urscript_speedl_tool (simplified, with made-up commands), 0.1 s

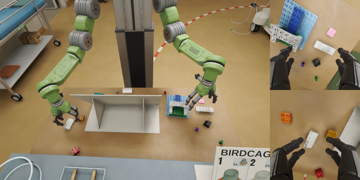R -424 748 498, 0 100 0, 96 0 28, 62, tips 19 -39 146, 18 39 147, -18 39 147, -18 -38 147. L 306 706 547, 0 100 0, 96 0 28, 126, tips 18 71 147, 18 -71 147, -18 -71 147, -18 71 147. Base. Camera 802, -5 73 68, 100 7 0

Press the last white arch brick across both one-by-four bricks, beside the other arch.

right: speedl(in_tool([0.000, 0.000, 0.000, 0.00, 0.00, 0.00]), a=5)
right: rq_move(129)
right: set_thumb([0.000, 0.000, 0.000])
right: set_index([0.000, 0.000, 0.000])
right: set_middle([0.000, 0.000, 0.000])
right: set_ring([0.000, 0.000, 0.000])
left: speedl(in_tool([-0.026, 0.105, 0.071, 0.00, -0.02, 1.09]), a=5)
left: rq_move(1)
left: set_thumb([0.000, 0.000, 0.000])
left: set_index([0.000, 0.000, 0.000])
left: set_middle([0.000, 0.000, 0.000])
left: set_ring([0.000, 0.000, 0.000])
set_base([0.000, 0.000, 0.00])
